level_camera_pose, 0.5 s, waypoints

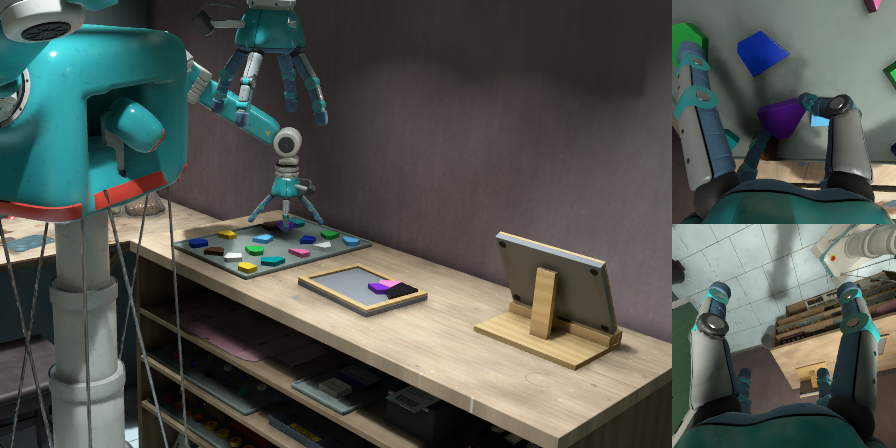R -78 172 1080, 0 100 0, 36 0 93, 126, tips 0 -73 123, 72 0 123, 0 72 123, -72 0 123. L -100 629 2123, 1 100 0, 3 0 -100, 45, tips 0 29 124, 90 0 114, 0 -30 124, -91 0 113. Base. Camera 676, 1 28 96, 100 -5 0
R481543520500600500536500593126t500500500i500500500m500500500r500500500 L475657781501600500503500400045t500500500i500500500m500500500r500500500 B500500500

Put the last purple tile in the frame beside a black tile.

L490653752502600500519499402030t500492498i494500504m500510497r507500505
